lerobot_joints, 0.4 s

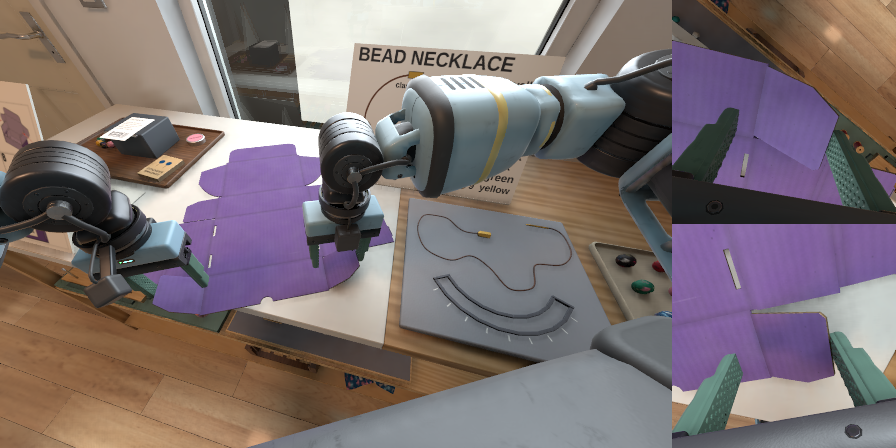R joints 132 28 -101 112 -83 78 -97, 446 -72 864, -1 6 -100, -1 -100 -6, 71. L joints 130 49 -98 118 -85 84 -112, 451 198 864, -1 -4 -100, 1 100 -4, 71. Torso joints 332. Base. Head -13 49. Camera 214 -17 1229, 64 -14 -76, -22 -98 0
{"right_j1.pos": 132.4, "right_j2.pos": 28.1, "right_j3.pos": -100.5, "right_j4.pos": 112.2, "right_j5.pos": -82.6, "right_j6.pos": 78.2, "right_j7.pos": -96.6, "right_grip.pos": 65, "left_j1.pos": 130.0, "left_j2.pos": 48.8, "left_j3.pos": -98.1, "left_j4.pos": 118.4, "left_j5.pos": -84.8, "left_j6.pos": 83.7, "left_j7.pos": -111.8, "left_grip.pos": 64, "t1.pos": 332.4, "forward.pos": 0.0, "left.pos": 0.0, "turn_left.pos": 0.0, "pan.pos": -12.6, "tilt.pos": 49.3}

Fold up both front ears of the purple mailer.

{"right_j1.pos": 132.1, "right_j2.pos": 27.3, "right_j3.pos": -96.0, "right_j4.pos": 111.2, "right_j5.pos": -80.6, "right_j6.pos": 74.2, "right_j7.pos": -96.4, "right_grip.pos": 35, "left_j1.pos": 129.8, "left_j2.pos": 48.0, "left_j3.pos": -93.8, "left_j4.pos": 118.1, "left_j5.pos": -80.1, "left_j6.pos": 79.5, "left_j7.pos": -111.3, "left_grip.pos": 35, "t1.pos": 332.7, "forward.pos": 0.1, "left.pos": 0.1, "turn_left.pos": 0.0, "pan.pos": -12.6, "tilt.pos": 49.2}
